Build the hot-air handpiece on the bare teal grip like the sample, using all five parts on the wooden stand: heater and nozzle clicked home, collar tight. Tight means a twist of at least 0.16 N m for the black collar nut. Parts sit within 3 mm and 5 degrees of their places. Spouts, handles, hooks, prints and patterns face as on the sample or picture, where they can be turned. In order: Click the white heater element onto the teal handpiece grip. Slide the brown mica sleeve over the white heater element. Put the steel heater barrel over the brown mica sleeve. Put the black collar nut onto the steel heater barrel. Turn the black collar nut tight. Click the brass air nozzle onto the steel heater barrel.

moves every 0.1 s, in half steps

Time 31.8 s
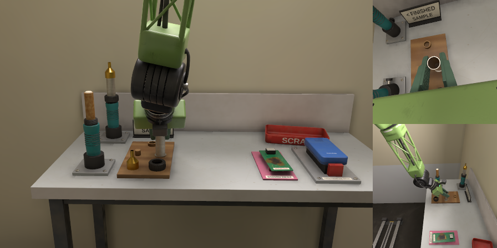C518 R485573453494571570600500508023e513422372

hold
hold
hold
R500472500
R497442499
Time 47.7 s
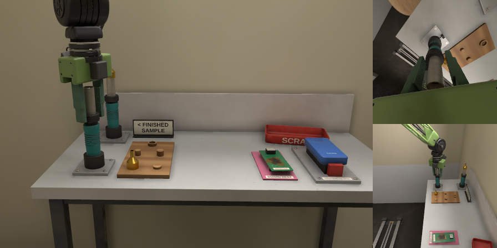C518 R448557433500600500541500591045e505421364

R500500500500418500500
R500500500500418500500
R500500500500420500500
R500500500500420500500
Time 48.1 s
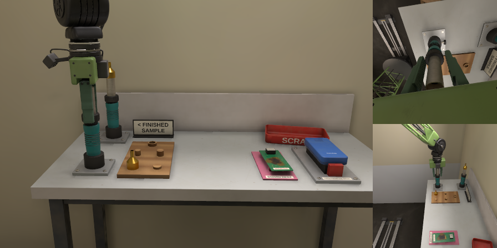C518 R448557433500600500480500598045e505421364

R500500500500420500500
R500502500500420500500
R500500500500420500500
R500500500500420500500
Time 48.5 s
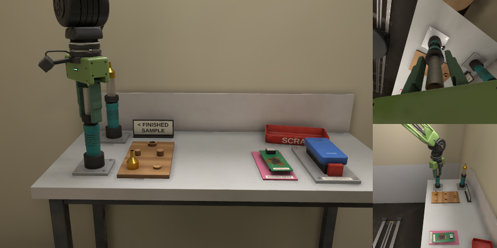C518 R448557433500600500427500569045e505421364

R500500500500420500500
R500500500500420500500
R500500500500420500500
R500500500500420500500
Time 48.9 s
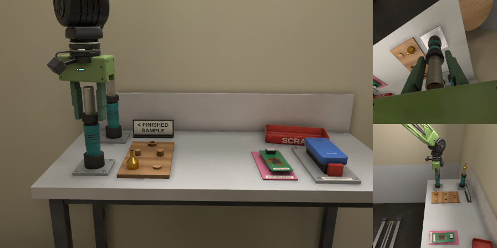C518 R448557433500600500401500515045e505421364

R500500500500420500500
R500500500500420500500
R500500500500420500500
R500500500500420500500
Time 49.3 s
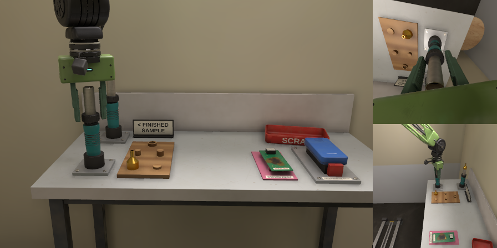C518 R448557433500600500411500455045e505421364

R500500500500420500500
R500500500500420500500
R500500500500418500500
R500500500500418500500
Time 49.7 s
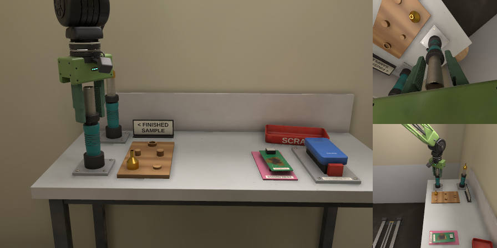C518 R448557433500600500446500416045e505421364

R500500500500420500500
R500500500502420499500
R500500500502420499500
R500500500500420500500
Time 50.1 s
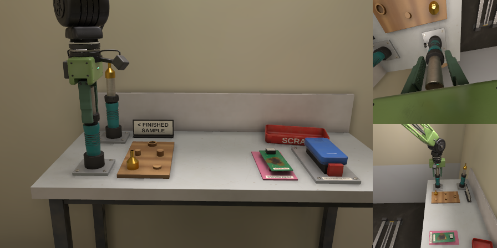C518 R448557433500600500512500401045e505421364

R501500502500420500500
R500500500500420500500
R499500498500420500500
R500500500500420500500
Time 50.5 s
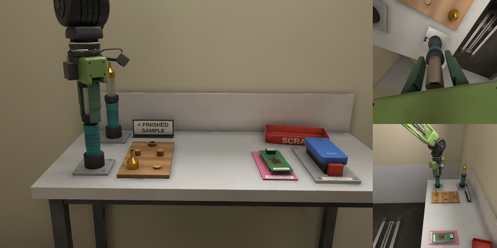C518 R448557433500600500567500426045e505421364

R500500500500420500500
R500500500500420500500
R500500500500420500500
R500500500500420500500
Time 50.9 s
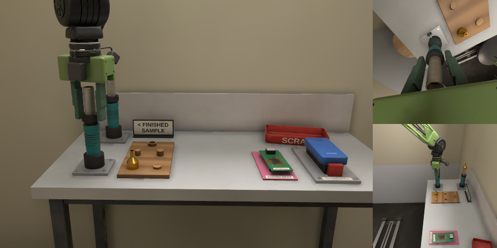C518 R448557433500600500597500477045e505421364

R500500500500420500500
R500500500500420500500
R500500500500426500500
R500500500500450500500
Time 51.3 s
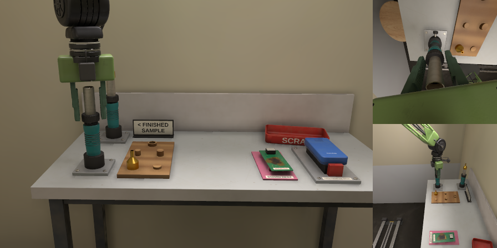C518 R448557433500600499593500536045e505421364

R500500500500474500500
hold
hold
R500500500500500500485
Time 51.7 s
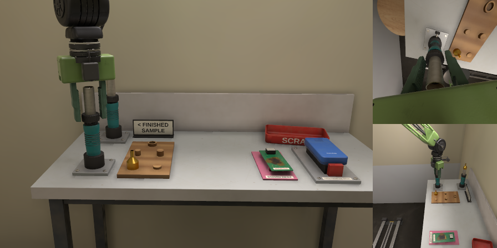C518 R448557433500600499589500546045e505421364

hold
hold
hold
hold
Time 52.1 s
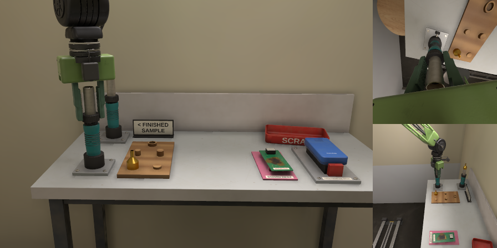C518 R448557433500600499588500547037e504421364

hold
R500500500500534500500
R500500500500570500500
R500500500500580500500
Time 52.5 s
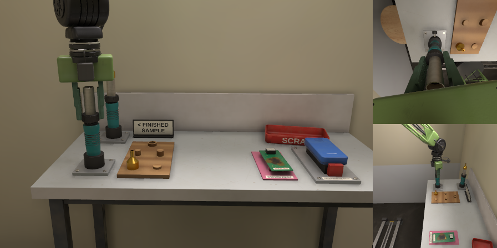C518 R448557433500600499599500515036e504421364

R500500500500580500500
R500500500500580500500
R500500500500582500500
R500500500500582500500
